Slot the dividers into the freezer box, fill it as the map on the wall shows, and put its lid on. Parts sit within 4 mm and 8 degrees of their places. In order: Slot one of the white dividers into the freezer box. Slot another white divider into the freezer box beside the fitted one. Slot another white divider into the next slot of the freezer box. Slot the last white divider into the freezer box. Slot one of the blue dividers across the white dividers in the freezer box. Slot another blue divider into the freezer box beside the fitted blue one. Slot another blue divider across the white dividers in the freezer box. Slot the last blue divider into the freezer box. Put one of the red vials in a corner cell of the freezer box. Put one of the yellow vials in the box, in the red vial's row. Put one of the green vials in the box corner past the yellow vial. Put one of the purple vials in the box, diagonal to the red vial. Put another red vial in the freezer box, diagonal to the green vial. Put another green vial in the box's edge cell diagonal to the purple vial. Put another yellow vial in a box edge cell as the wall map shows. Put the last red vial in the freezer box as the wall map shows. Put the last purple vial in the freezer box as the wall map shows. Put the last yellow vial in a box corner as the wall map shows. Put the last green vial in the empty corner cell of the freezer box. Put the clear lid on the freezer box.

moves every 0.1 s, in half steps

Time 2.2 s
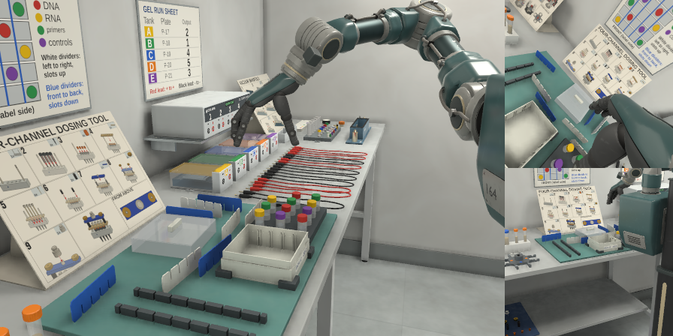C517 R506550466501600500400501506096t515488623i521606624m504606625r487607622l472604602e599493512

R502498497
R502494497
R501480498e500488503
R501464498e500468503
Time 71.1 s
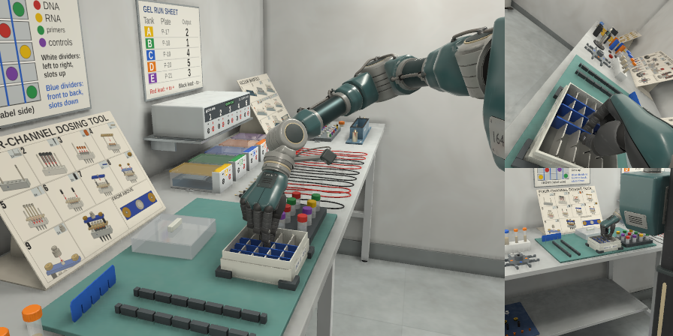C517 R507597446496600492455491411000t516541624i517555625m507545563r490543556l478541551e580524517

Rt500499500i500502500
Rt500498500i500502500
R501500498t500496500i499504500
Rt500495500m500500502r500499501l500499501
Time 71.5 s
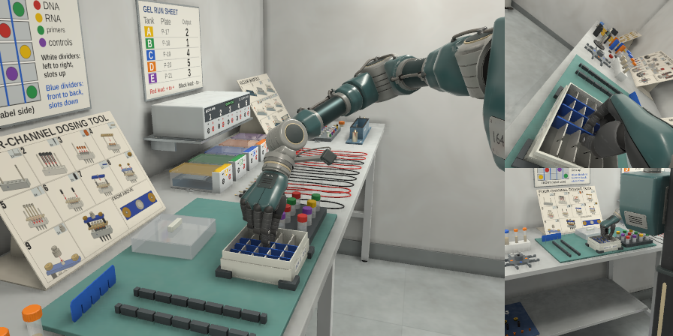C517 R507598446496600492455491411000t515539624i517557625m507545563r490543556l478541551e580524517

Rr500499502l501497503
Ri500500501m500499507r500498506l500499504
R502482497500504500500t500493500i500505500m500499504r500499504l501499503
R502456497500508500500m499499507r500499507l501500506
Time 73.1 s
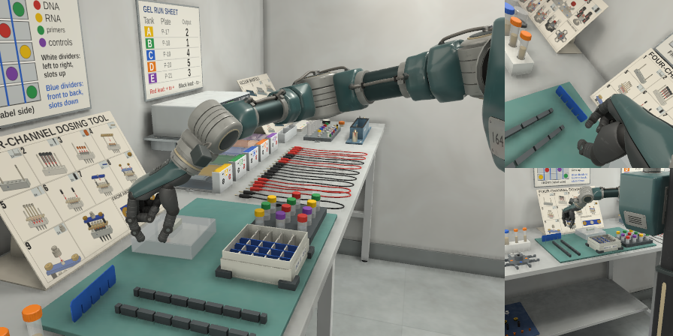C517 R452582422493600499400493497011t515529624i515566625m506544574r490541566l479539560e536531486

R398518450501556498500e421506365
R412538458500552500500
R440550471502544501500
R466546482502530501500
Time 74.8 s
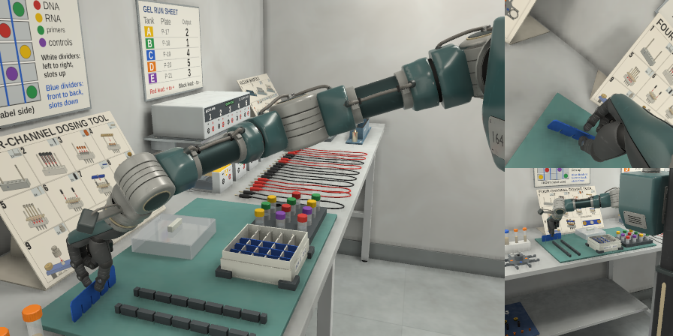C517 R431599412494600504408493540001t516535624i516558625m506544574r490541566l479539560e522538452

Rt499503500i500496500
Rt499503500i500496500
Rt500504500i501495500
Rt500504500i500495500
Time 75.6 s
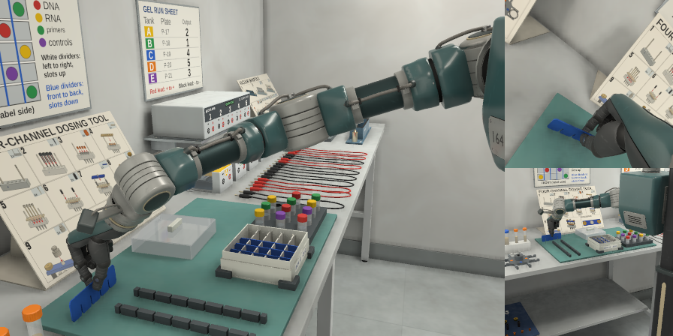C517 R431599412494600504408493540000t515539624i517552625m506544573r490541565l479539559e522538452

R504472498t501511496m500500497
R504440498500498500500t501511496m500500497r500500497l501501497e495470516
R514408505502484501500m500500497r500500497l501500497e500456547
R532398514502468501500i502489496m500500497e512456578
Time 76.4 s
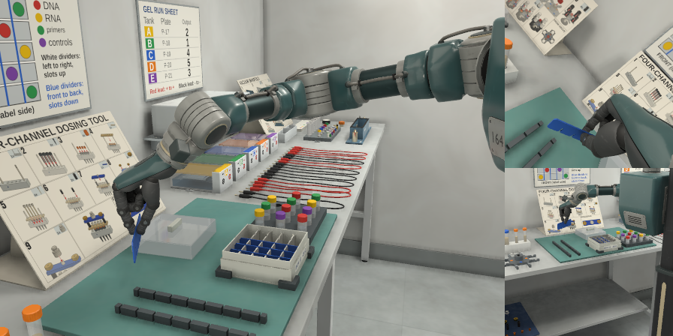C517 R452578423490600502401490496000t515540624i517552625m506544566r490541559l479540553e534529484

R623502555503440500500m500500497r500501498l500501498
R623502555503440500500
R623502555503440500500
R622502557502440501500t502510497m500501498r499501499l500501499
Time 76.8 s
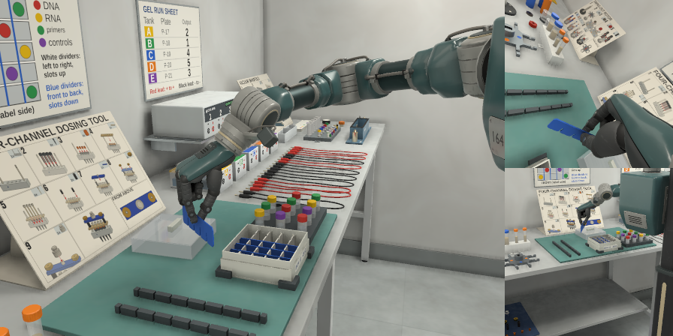C517 R474578434489599501409490460000t515540624i517552625m507544564r490541557l478541552e556525506

R620502556500442500500
R620502556501442498500
R616506555503442500500
R607512551502446501500
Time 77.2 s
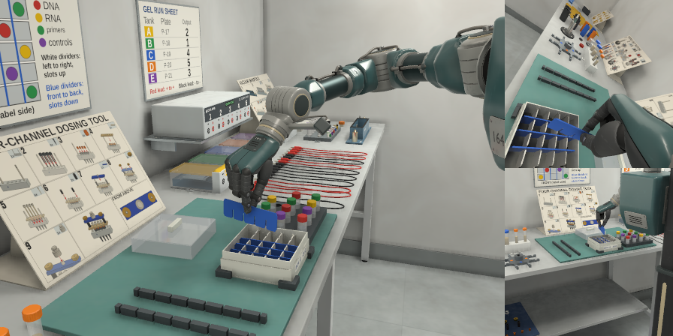C517 R498578446489599498433491427000t515540624i517552625m507545562r490542556l478541551e580519517

R580524536502458501500
R551530522500470500500
R523524509500482500500
hold
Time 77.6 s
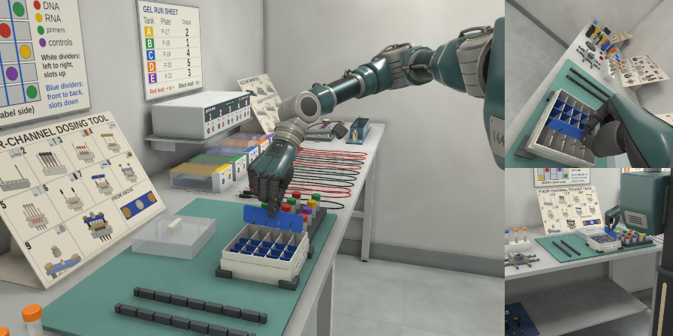C517 R510583452489599495452490413000t515540624i517552625m507545562r490542556l478541551e590517520

R503502500501500498500
hold
hold
R502506497499498502500
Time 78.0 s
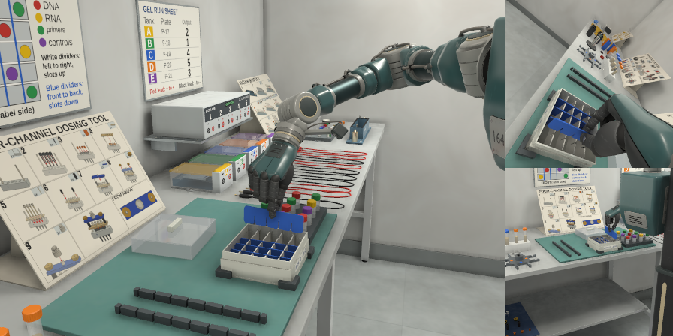C517 R510583452490599496452491413000t515540624i517552625m507545562r490542556l478541551e590517520

R502514497
R502518497
R502514497
R502512497
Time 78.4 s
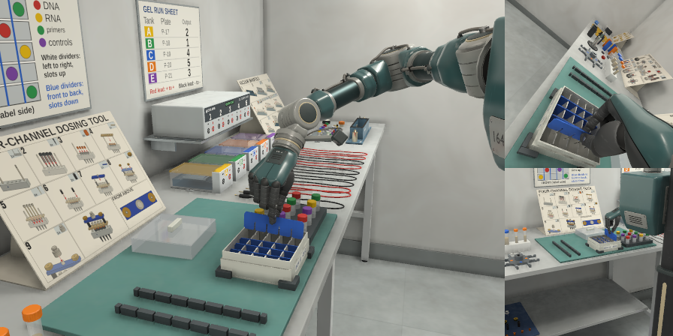C517 R510587452489599495452490413000t515540624i517552625m507545562r490542556l478541551e590518520

R502514497
R502518497
R501520498500500497500
R498526499498500493500
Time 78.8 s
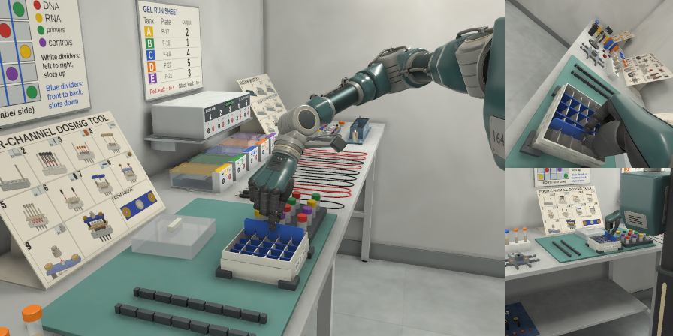C517 R510591452490599494452490413000t515540624i517552625m507545562r490542556l478541551e589519519

R496532499495500489500
R498534499
R501528498500500497500
R504514498
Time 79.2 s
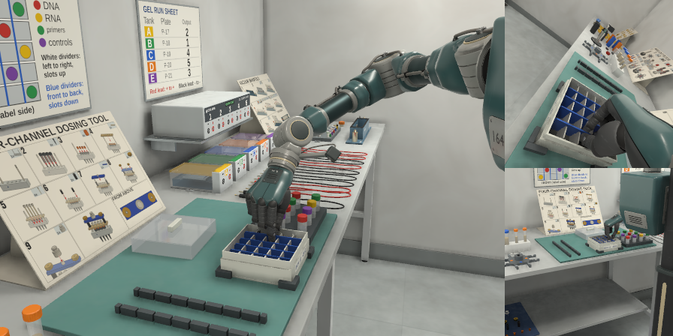C517 R509597452495600493452491413000t515540624i517552625m507545562r490542556l478541551e585522518

R502504497
hold
hold
R501500498t501508497i501492497r500501499
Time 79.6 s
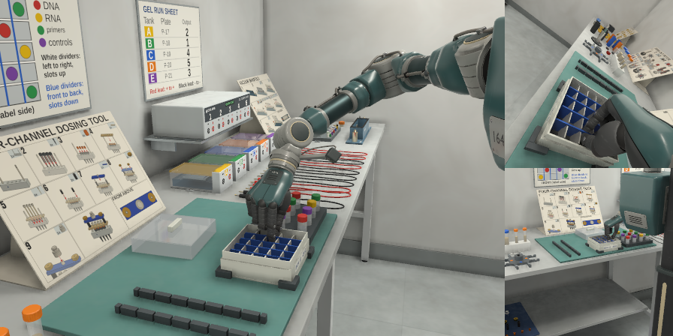C517 R509598452495600493452491413000t515540624i517552625m507545562r490542556l478541551e585522518

Rt500503499i500497499r500501500
R501500498t500499500i500501500r500499500
Rt500499500i500501500r500499500
R501500498t500498500i500502500
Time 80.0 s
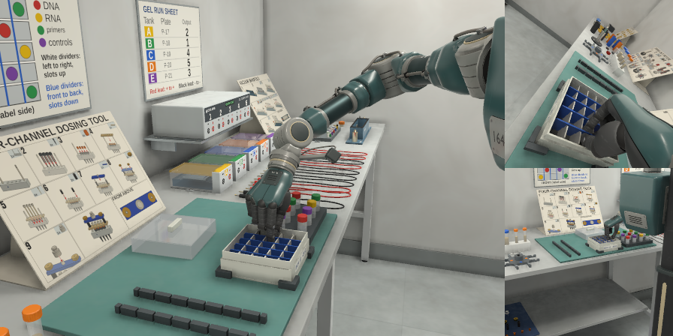C517 R509598452495600493452491413000t515539624i516554626m507545562r490542556l478541551e585522518

Rt500497500i500502500
Rt500493500i499506499m500500502r500500502l500499501
Rt500492501i499506500r500499504l501498503
Rt499491501m500499507l501498505
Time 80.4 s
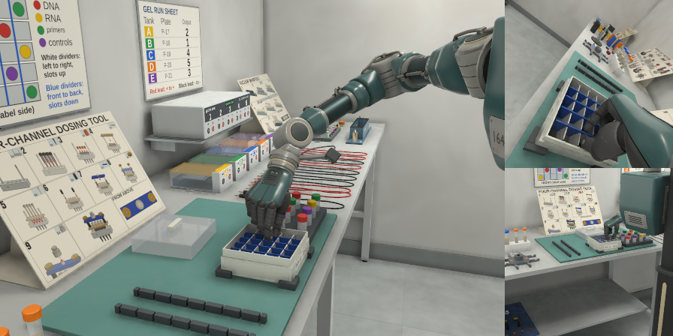C517 R509598452495600493452491413000t515537624i516558625m507545564r490541559l478540553e585522518

Rt500491501m500499504r500499506
Rt499490501m500499507
Rt499490501i499503501m500500505r500500504l500501503
Rt499490502i499504501m500500505r500500502
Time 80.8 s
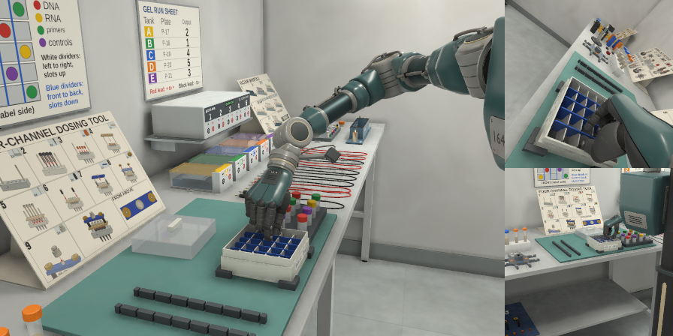C517 R509597451495600493452491413001t515535623i516558625m507544572r490540564l478539557e585522518

Rt499489502i499505501r500500502l500500502
hold
Rt499489502i499505501l500500501
Rl501500501
Rt499488502i499505501
Ri499506501
hold
Rt498487502
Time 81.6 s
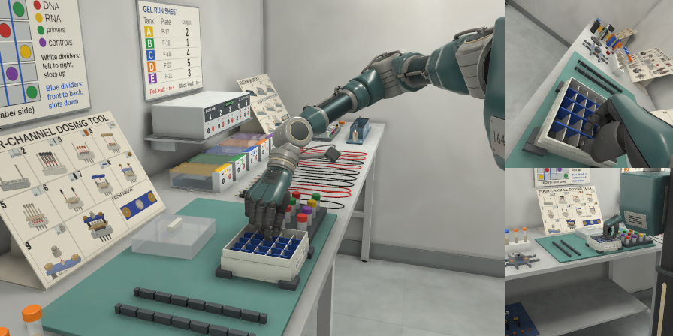C517 R509597451495600493452491413002t516534624i516559625m507544574r490540566l479539559e585522518

Ri499507501
hold
Rt498487501
R504494501t498481500i498513501
R504466501501498498500t499474499i499519500e503482502
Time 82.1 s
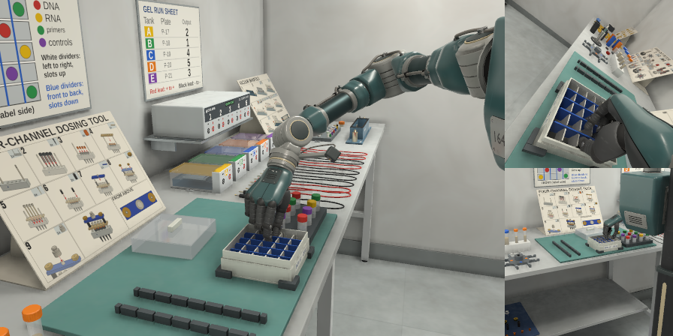C517 R509597451495600493452491413004t515533624i516561625m507544574r490540566l479539559e585522518

R513438509502494497500t499468499i499525500
R533420529505488496500t498468499i499526500
R557436554508484496500t499487500i500504500
R572468570508484496500t500510501i500493500
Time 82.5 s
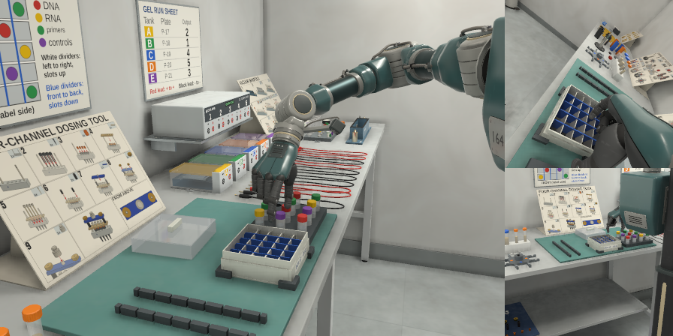C517 R513585456497600496457495410049t514501623i514586625m507544574r490540566l479539559e593516520

R571502569506486495500t501517502i500490501
R552524551505488496500t501514501
R529526528504492498500
R513516509t500503500
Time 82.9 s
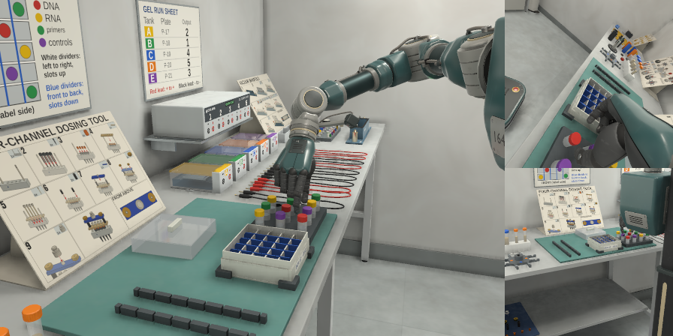C517 R526586470500600500466500406028t515517625i515576626m507544574r490540566l479539559e603512521

hold
hold
hold
R501508498t500505500i500493500
R502516497
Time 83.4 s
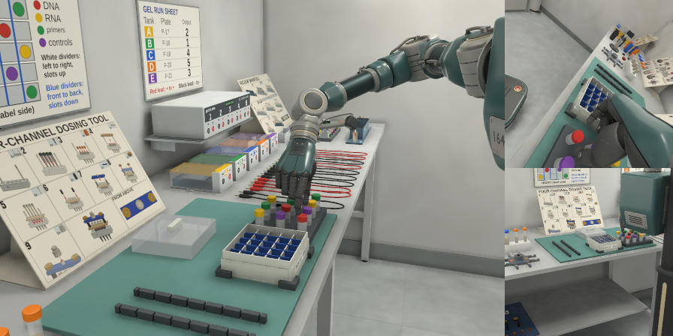C517 R526587470500600500466500406025t515518625i515575626m507544574r490540566l479539559e603512521

R502524497t500505500i500493500
R502526497t500505500i500493500
R501522498t500505500i500493500
R500514497t501506500i501493500
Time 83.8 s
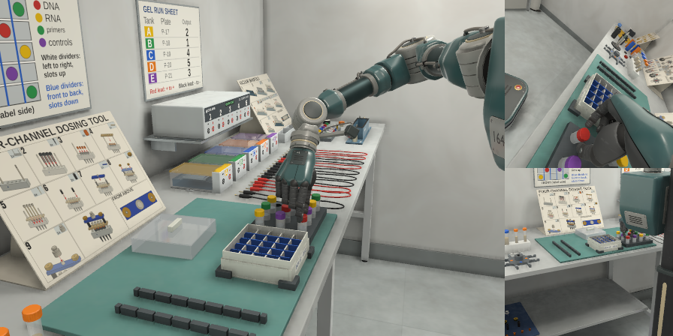C517 R526592470500600500466500406014t515525625i515565626m507544574r490540566l479539559e602513521

R501506496498500499500t500506500i501493500
Rt500506500i501493500
Rt500503499i500495499
Rt501507498i501492497m500500499r500500499l500500499
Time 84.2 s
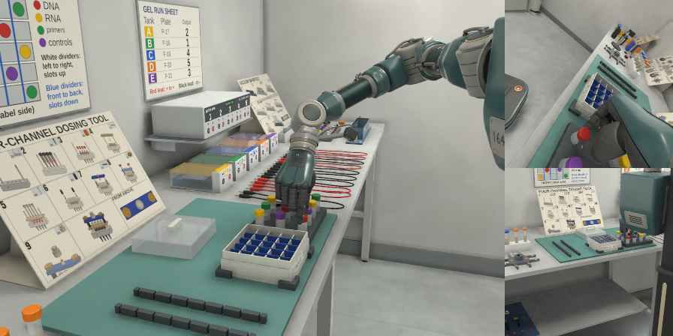C517 R526593470501600499466500406009t515528625i515561627m507544574r490540566l479539559e601514521

Rt501512496i502488495m500500497r500500497l500500497
Rt502513496
Rt501514496i502487496m500500497r500500497
R501498498m500500497r500500497l501501498
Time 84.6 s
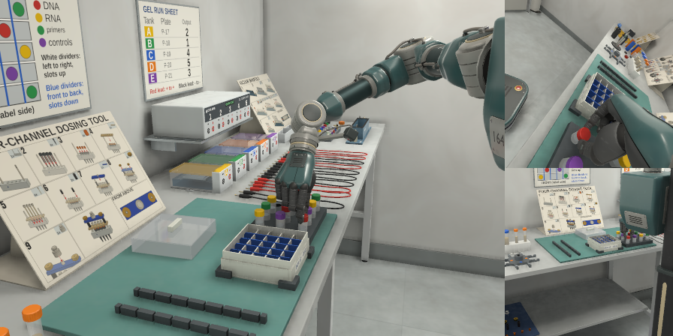C517 R526593470501600499466500406008t515529624i516560626m507544571r490540563l479539556e601514521

R501494498m500500497l501501498
R501474498m500500497r500500497l501501498
R502448497m500500497r500500497l500500498
R498418493
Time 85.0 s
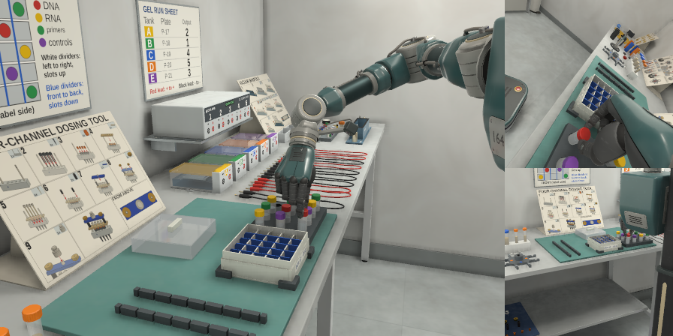C517 R526588470501600499466500406008t515529624i515560626m507544567r490540560l479541554e603513521

R487404483t502513497m500500497r500501497l500500498
R460424460
R434456434
R416482421500500497500m500501498r500501499l500501499
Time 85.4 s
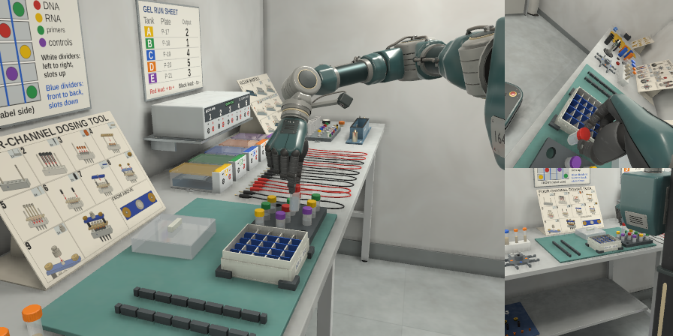C517 R521574465500600500466500406008t515529625i515560626m507544565r490541557l479540552e596514520

R412494418e387522484
R412500418e383514474
R416500418r499501499e390514467
R424508422499498502500
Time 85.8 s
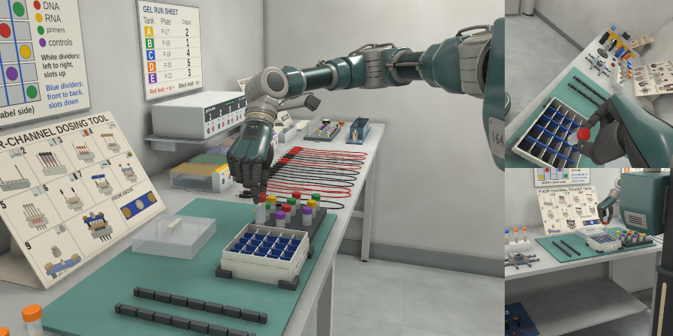C517 R503573448502600500466501406009t515529625i515560626m507545563r490542556l478541551e572518515

R430516429
R449526451500500500500
R470530470
R489522487
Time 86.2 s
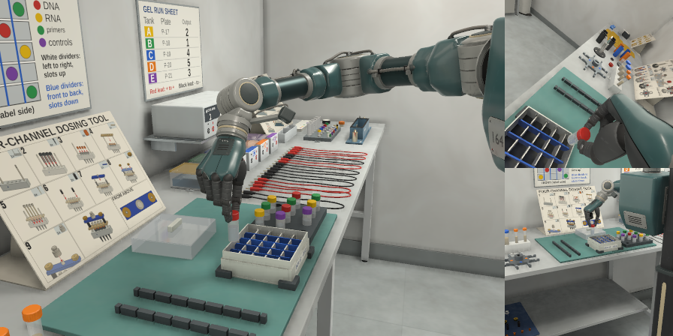C517 R489578435503600499466500406009t515529625i515560626m507545563r490542556l478542551e558522508

R499508494499500502500
hold
hold
R501506498
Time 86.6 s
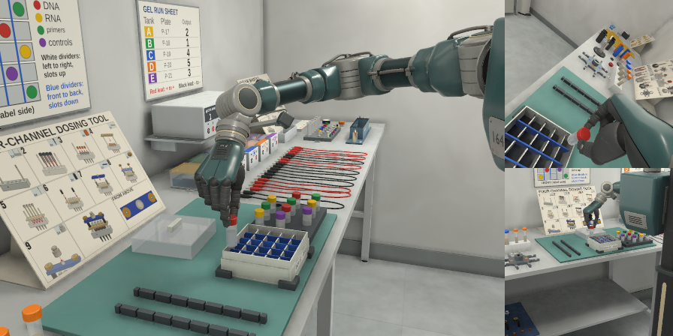C517 R489579435502600499466500406009t515529625i515560626m507545563r490542556l478542551e558522508

R503516500501500498500
R503520500
R501520498
R501520498
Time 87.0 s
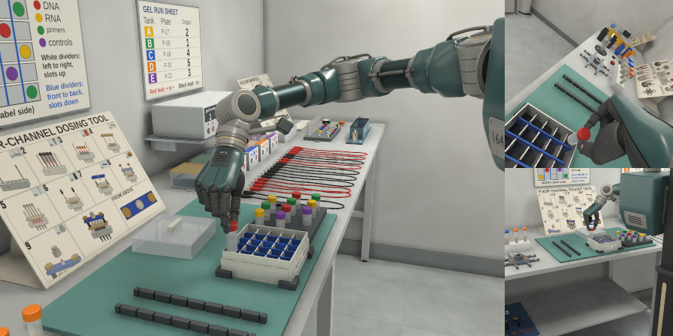C517 R489582435503600499466500406009t515529625i515560626m507545563r490542556l478542551e557524507

R502524497
R502528497
R502532497
R501528498e497504498
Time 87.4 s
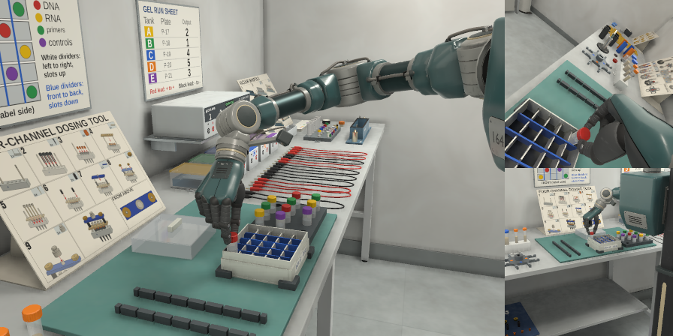C517 R489588435503600499466500406009t515529625i515560626m507545563r490542556l478542551e557526507

R501522498e495502496
R501510498
hold
hold
hold
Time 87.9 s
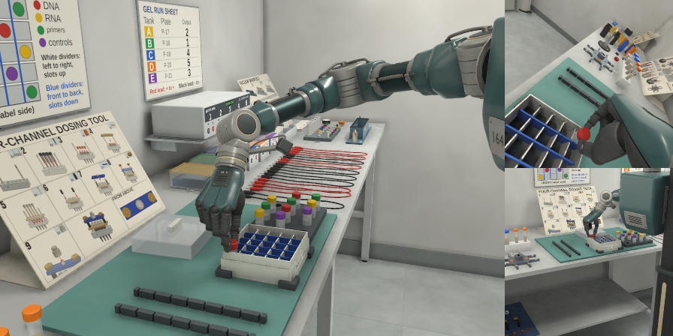C517 R489592435503600499466500406009t515529625i515560626m507545563r490542556l478542551e557526506

hold
R501502498t500507498i501493498
Rt500499500i500499500
Ri500501500
Rt500499500i500502500
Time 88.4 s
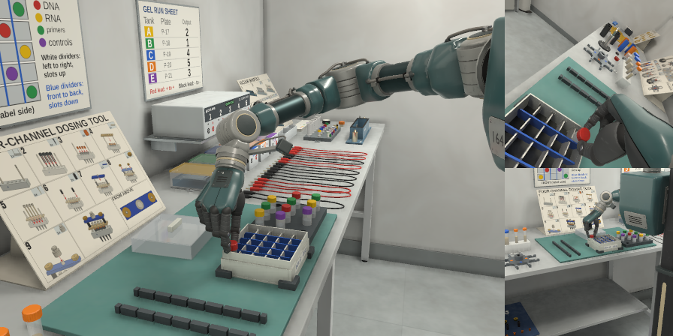C517 R489592435503600499466500406011t515527625i515561626m507545563r490542556l478542551e557526506

Rt500499500i500502500
Rt500497500i499503500
Rt500493500i499509500m500498503r500500503l500499502
Rt500495500m500498505r500499504l501498505
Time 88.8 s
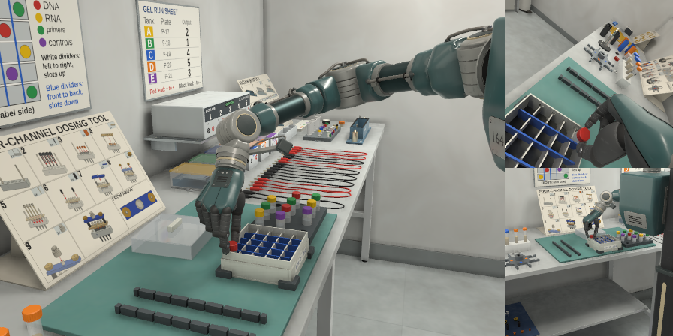C517 R489592435503600499466500406018t515522625i515568626m507544564r490542557l478541552e557526506

Rt500499499i500505499m499499508r500498507l500499504
hold
R503496500t500501500i500501500m500500505r500500503l500500502
R503476500t500496500i500505500m500500502r500500502
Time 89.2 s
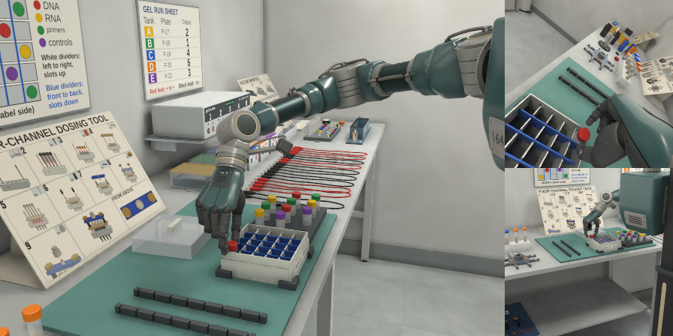C517 R489592435503600499466500406020t515522624i515572626m506543572r490541563l478540556e557526506

R505456504m500500502r500500502
R514448532m500500502r500500502l500500502
R524456565500500503500r500500502
R533472591
